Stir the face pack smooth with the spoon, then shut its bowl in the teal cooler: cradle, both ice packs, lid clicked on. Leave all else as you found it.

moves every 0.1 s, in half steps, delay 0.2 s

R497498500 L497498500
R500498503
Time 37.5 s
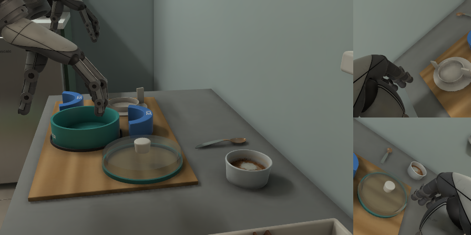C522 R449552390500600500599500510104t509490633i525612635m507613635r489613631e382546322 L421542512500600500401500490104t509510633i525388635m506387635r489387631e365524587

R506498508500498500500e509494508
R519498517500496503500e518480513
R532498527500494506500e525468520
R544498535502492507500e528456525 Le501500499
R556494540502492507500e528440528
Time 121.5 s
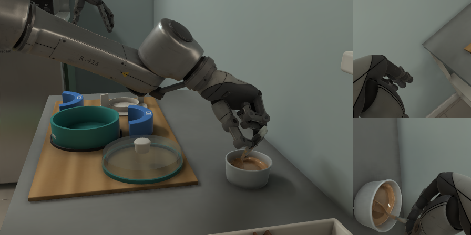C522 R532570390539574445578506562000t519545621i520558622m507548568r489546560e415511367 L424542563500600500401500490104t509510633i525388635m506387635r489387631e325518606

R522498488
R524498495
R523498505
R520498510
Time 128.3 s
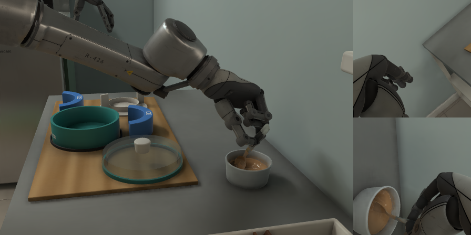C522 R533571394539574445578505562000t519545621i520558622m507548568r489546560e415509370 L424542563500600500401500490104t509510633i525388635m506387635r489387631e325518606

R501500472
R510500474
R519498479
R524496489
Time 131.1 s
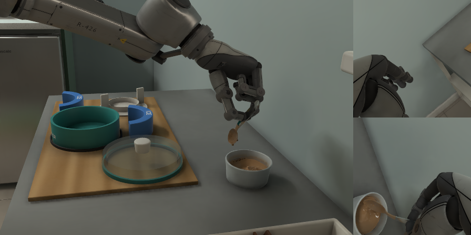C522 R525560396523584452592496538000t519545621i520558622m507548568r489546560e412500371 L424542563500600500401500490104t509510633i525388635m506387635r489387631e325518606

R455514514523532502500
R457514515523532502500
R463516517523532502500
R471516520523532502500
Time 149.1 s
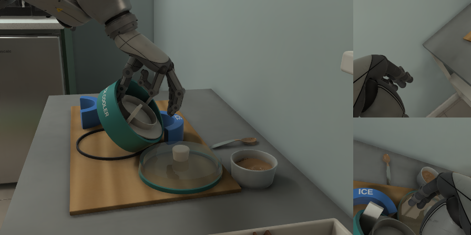C522 R483561424489599506595513472096t509488632i525598637m507603635r489546560e402487365 L423542563500600500401500490104t509510633i525388635m506387635r489387631e326518606

R507516493t506540501
R507514493
R505514491t507541501
R504512493
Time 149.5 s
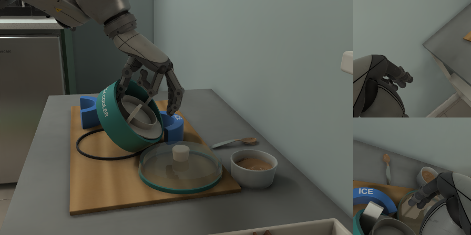C522 R482561424489599506595512472096t509489632i525598637m507603635r489546560e402487364 L423542563500600500401500490104t509510633i525388635m506387635r489387631e326518606

R505510494t507542501
R505510494t507542501
Rt507543501
R501512496497500489500
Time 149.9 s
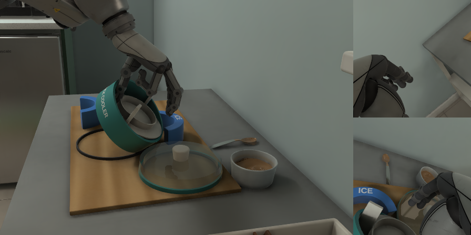C522 R482561423490599505595511472095t509490632i525598637m507603635r489546560e402486364 L423542563500600500401500490104t509510633i525388635m506387635r489387631e326518606

R496514499496500486500
R490516502496500486500
R487518502496500486500t507542500
R485522502495500485500
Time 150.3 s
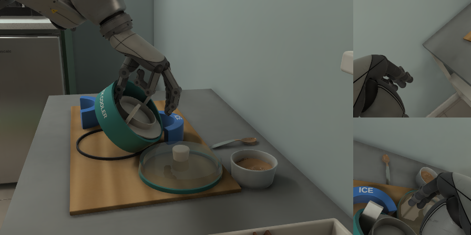C522 R480561424492600505596509472094t509490633i525598637m507603635r489546560e401486363 L423542563500600500401500490104t509510633i525388635m506387635r489387631e326518606

R480526504496502483500
R480530504496502483500
R480534504495500482500
R483536504495500482500t506537500
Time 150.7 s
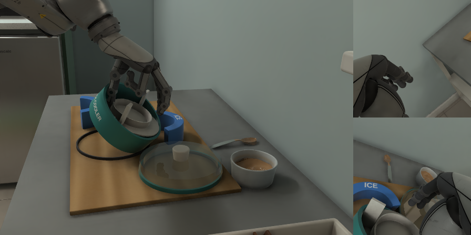C522 R475563426498600503596503472090t509494633i525598637m507603635r489546560e400485362 L423542563500600500401500490104t509510633i525388635m506387635r489387631e326518606

R485538502496500483500e509510502
R489540501496502483500t506535500
R487538499493502483500
R490540496493500483500t505533500
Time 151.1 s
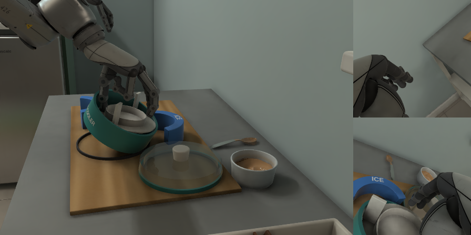C522 R470567428506600501596495472088t510497633i525598637m507603635r489546560e400485362 L423542563500600500401500490104t509510633i525388635m506387635r489387631e326518606

R493536496495498485500
R493532496498500487500t505529500
R492526500498500487500
R494526500498500490500t504525500i500496500
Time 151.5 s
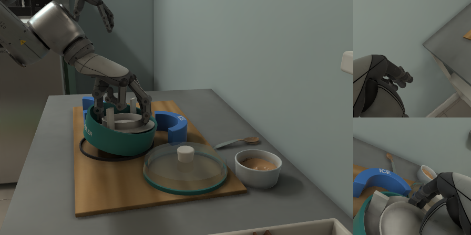C522 R468573429514599498595486472084t511502634i525601637m507603635r489546560e403488363 L424542563500600500401500490104t509510633i525388635m506387635r489387631e326518606

R496528499498500493500
R499526499498498496500t504523501i500494501m500498501
R500522497500498497500t504522501i500493501
Rt503522501i500493501m501498501
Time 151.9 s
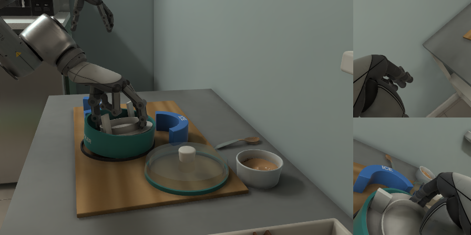C522 R466577429521598496594479472084t511503634i525602636m507605635r489546560e405491364 L423542563500600500401500490104t509510633i525388635m506387635r489387631e326518606

R504510496500500500500t503521501i500493501
Ri500493501
Rt503521501i500493501
Ri499492501
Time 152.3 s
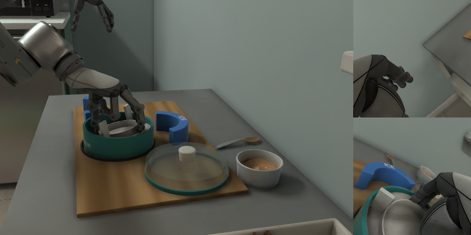C522 R465578430523597496593477472084t510501635i526600637m507603635r489546560e405492364 L423542563500600500401500490104t509510633i525388635m506387635r489387631e326518606

Rt501508500i500504499m500498500r500497512
Rt500499500i500506499m500495500
Rt500498499
Rt500498500i500504499m500495500
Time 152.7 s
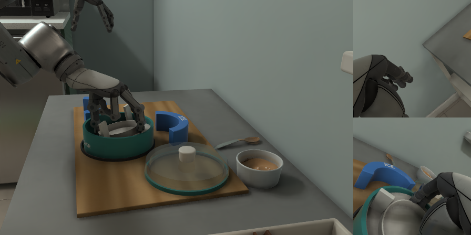C522 R466578430523597496593477472086t510500634i525601637m507602635r489544566e405492364 L423542563500600500401500490104t509510633i525388635m506387635r489387631e326518606

Ri500502499m500495500
Rm500495500
Rt500505501i500499500m500499500r500500499
Rt500513501i500495501m500496500r500500497
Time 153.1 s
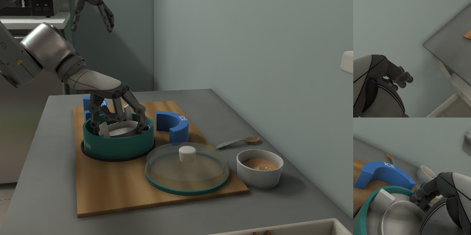C522 R466579429522597496593478472090t510496634i526606635m507597635r489543572e406492364 L424542563500600500401500490104t509510633i525388635m506387635r489387631e326518606

Rt501520502i499492502m500493500
Rt500520501i499493501m500491499r500500497
Rt500518501i500495501m500489499r500500497
R501504499503500506500t500517501r500500497e499496501
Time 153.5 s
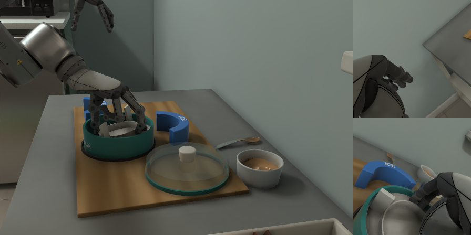C522 R466579429522598496594478472084t510499634i525600637m507598636r489543569e405492364 L423542563500600500401500490104t509510633i525388635m506387635r489387631e325518606

R503508497505500512500t500517501r500500497
R503510497507500519500t500517501r500501497
R503512497508500521500t500517501r500501497
R501512496507500519500t499516501r500501497
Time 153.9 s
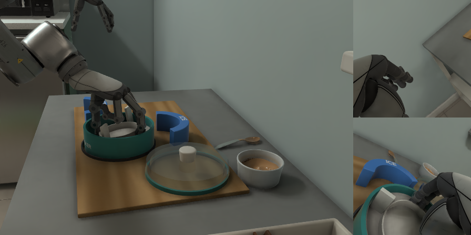C522 R466580429515599498595485472083t510500634i525600637m507598636r489543565e405491364 L423542563500600500401500490104t509510633i525388635m506387635r489387631e326518606

R500510497505500518500t499516501r500501497
R494506500t499516501m499490499
R489504503t499516501r500501499
R481504507501500501500t499516500m499489499r500502499
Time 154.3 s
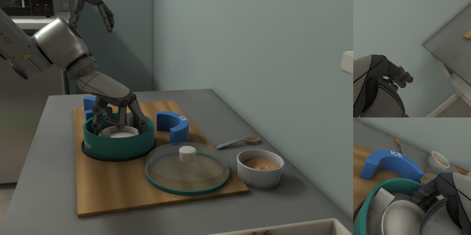C522 R466582430501600502596499472083t510500634i526600637m507598635r489545561e405491363 L423542563500600500401500490104t509510633i525388635m506387635r489387631e325518606

R474502511t499514500i499495500
R467502516t498511500
R463502517t498510500i500492501m500486500e501492514
R456502522t497509500m501484500
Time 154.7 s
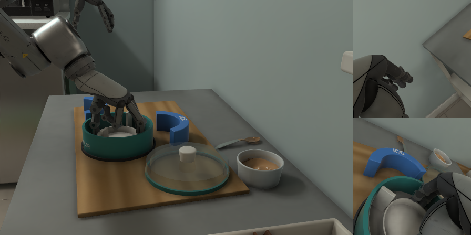C522 R463582431502600503596499471083t511505635i525605636m506604635r489547560e404491363 L424542563500600500401500490104t509510633i525388635m506387635r489387631e325518606

R453502522t497509500i500490502
R454502521t497509500
R456502522t496509500
R456502522t496508500m501483500
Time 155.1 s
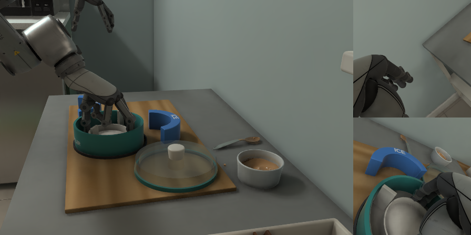C522 R456582434501600503596499471083t511506635i525605636m506604635r489547560e404489365 L424542563500600500401500490104t509510633i525388635m506387635r489387631e325518606

R458502519t496508500
R463502517t495508500
R467502516t495508500i500489502
R471502514t495508499e504494514
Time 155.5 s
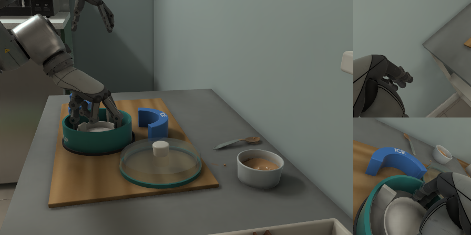C522 R449582437501600503596499470083t511506635i525606636m506604635r489547560e404488367 L424542563500600500401500490104t509510633i525388635m506387635r489387631e325518606

R476502511t494508499
R485502508t494508499m501483499
R492502503t494508499i500489501
R493502502t494508500
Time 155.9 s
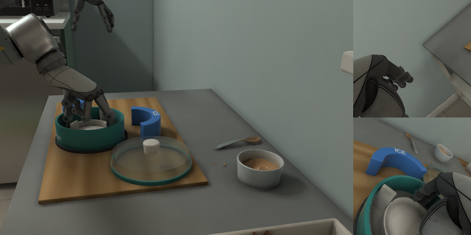C522 R446582439502600503595499470083t511506634i525606636m506604635r489547560e404487369 L424542563500600500401500490104t509510633i525388635m506387635r489387631e325518606

R493502502t493509500m501483499
Rt493509500
Rt493509500m501483500
Rt493509500
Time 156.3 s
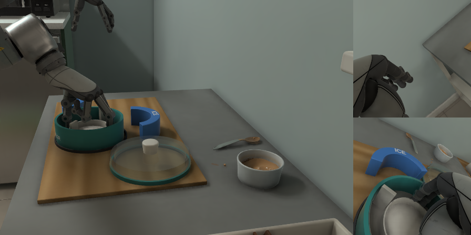C522 R446582439501600503596500470083t511505634i525604636m506603635r489547560e404487369 L424542563500600500401500490104t509510633i525388635m506387635r489387631e325518606

R493502502t492509500m501484500
R499502499t492510499m502485499
R504502496t492510499
R504502496t492510499m501485499
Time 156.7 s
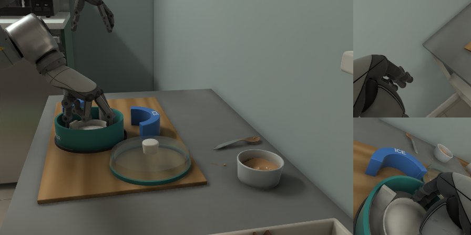C522 R446582439501600503596499470083t511504635i525603636m507602635r489547560e404487369 L424542563500600500401500490104t509510633i525388635m506387635r489387631e325518606

Rt492512500i500493501m501485500
Rt492513500i500495501m500489500
Rt492514500
Rt494511500i500497500m500492500
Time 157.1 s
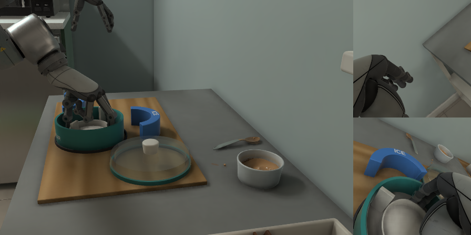C522 R447582439502600503596499471083t510501634i526600637m508599635r489547560e405487368 L423542563500600500401500490104t509510633i525388635m506387635r489387631e325518606

Rt498504500i500499500m500497500
Rt500499500i500501500m500501500
hold
Rt500499500m500501500
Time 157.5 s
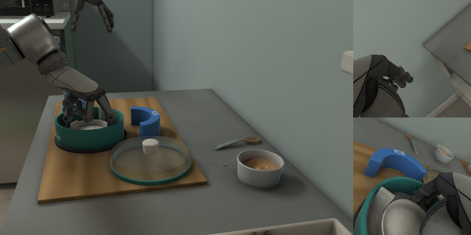C522 R447582439502600503596499471084t510500634i526601636m507599635r489547560e405487368 L423542563500600500401500490104t509510633i525388635m506387635r489387631e325518606

Rt500499500i500501500m500501500
Rt499497500i500503500m500503500
Rt499496500i500504500m500505500
Ri500502500m500506500
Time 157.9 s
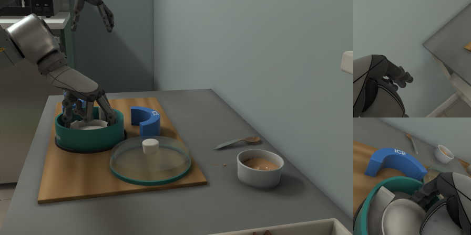C522 R447582439501600503596499472087t510499634i526603636m507600635r489547560e404487368 L423542563500600500401500490104t509510633i525388635m506387635r489387631e326518606

Rt500499500i500499500
Ri500497500m501506500
R500498497i500497500
R500492497
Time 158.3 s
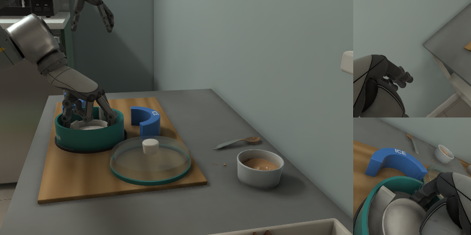C522 R447582439501600503596500472092t510495634i526605637m507602635r489547560e405487368 L423542563500600500401500490104t509510633i525388635m506387635r489387631e326518606

R500482497m500506500
R500468497i500498500m500505500
R500450497
R500440497i499498501e473466497
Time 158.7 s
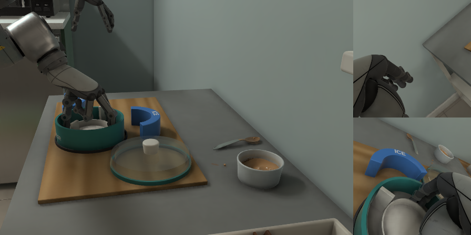C522 R447580439501600503596500472093t510495634i526603636m508605635r489547560e403486367 L424542563500600500401500490104t509510633i525388635m506387635r489387631e326518606

R499444499i500502500m499500500r500498504
R499454499i500503499r500499505
R499472499i500504499m499499500r500499506
Rr500499506
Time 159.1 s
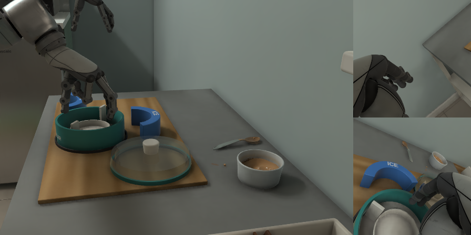C522 R447569439501600503596500472094t510495634i525603637m508608635r489546562e398479366 L423542563500600500401500490104t509510633i525388635m506387635r489387631e326518606

Ri500502500r500499505
Rr500498504
hold
hold
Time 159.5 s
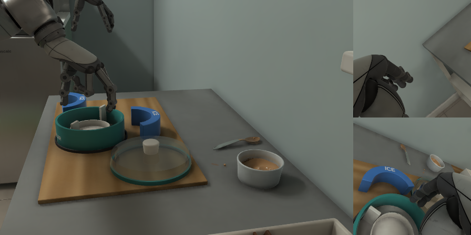C522 R447567439501600503596500472095t510495634i526606636m507608635r489545569e397479366 L424542563500600500401500490104t509510633i525388635m506387635r489387631e326518606

hold
R497500500
hold
hold
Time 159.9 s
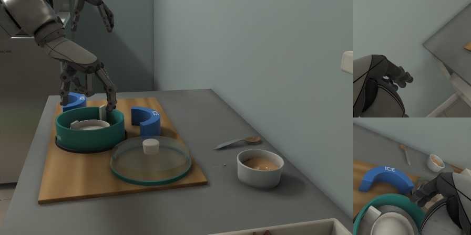C522 R447567439501600503596500472095t510495634i526607636m507608635r489543571e397479366 L424542563500600500401500490104t509510633i525388635m506387635r489387631e326518606

hold
B503498500
B513490500
B523482500
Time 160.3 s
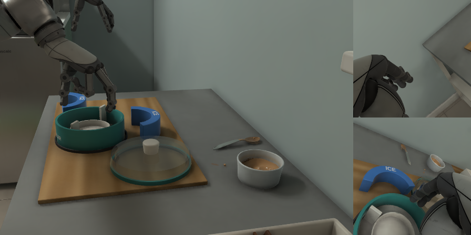C522 R447567439501600503596500472095t510495634i526607636m507608635r489543571e398479366 L424542563500600500401500490104t509510633i525388635m506387635r489387631e326518606

B527480500
B520485500
hold
hold
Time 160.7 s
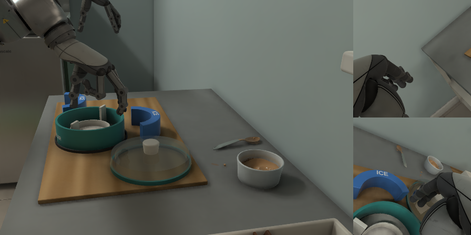C522 R458568432500600503596501471096t510495634i526607636m507608635r489543571e408479360 L434543557499600500401499490104t509510633i525388635m506387635r489387631e337518600

R489490503
hold
hold
hold
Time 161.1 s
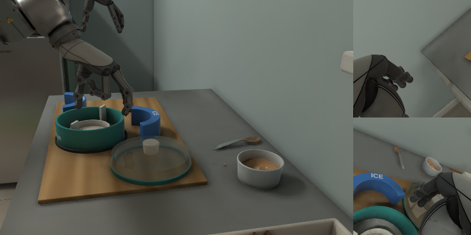C522 R457566433501600503596500472095t510495634i526607636m507608635r489543571e408479360 L433542557500600500401500490104t509510633i525388635m506387635r489387631e336518600

hold
hold
hold
hold
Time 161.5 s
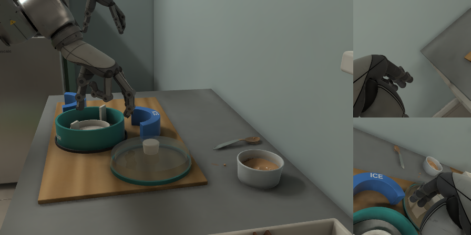C522 R458567432501600503596500472095t510495634i526607636m507608635r489543571e408479360 L434542557500600500401500490104t509510633i525388635m506387635r489387631e336518600

R512500492t500499500i500502499m500501500
R530500484500502500500t499495499i500505499m500504500
R555502475
R578506465500504500500m500503500
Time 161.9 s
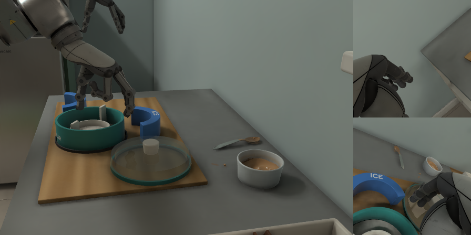C522 R459567432501600503596500472097t509495634i526607635m507608635r489543571e408480359 L434542557500600500401500490104t509510633i525388635m506387635r489387631e336518600

R591506459500504500500t500499500e517524496
R598506454499506499500e519524503
R600504455499506499500e522528506
R600506455e525532509
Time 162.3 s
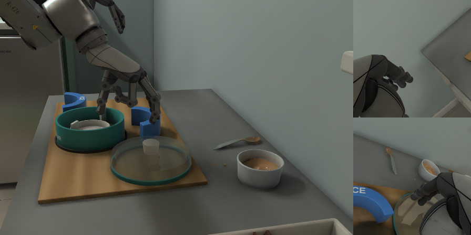C522 R476569425500600502595501469104t509490633i526612635m507612635r489543571e411485358 L434542557500600500401500490104t509510633i525388635m506387635r489387631e336518600

R601506454499504499500e528532514
R600506453500506497500e529536518
R600506455500506497500e532540524
R600506455499506499500e534544531
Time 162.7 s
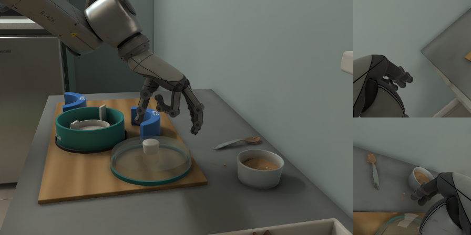C522 R498570416499600501594502466104t509491633i526612635m507612635r489543571e417491361 L434542557500600500401500490104t509510633i525388635m506387635r489387631e336518600

R600506455499506499500e536548538
R600506455e539554543
R596504457498504496500e539558549
R590502460498504496500
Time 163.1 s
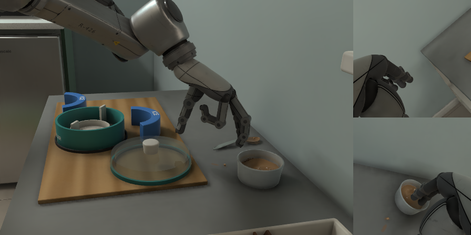C522 R519572407498600501592502462104t509491633i526612635m507612635r489543571e424500368 L434542557500600500401500490104t509510633i525388635m506387635r489387631e336518600

R568502470500504497500
R542502481
R518500489
hold
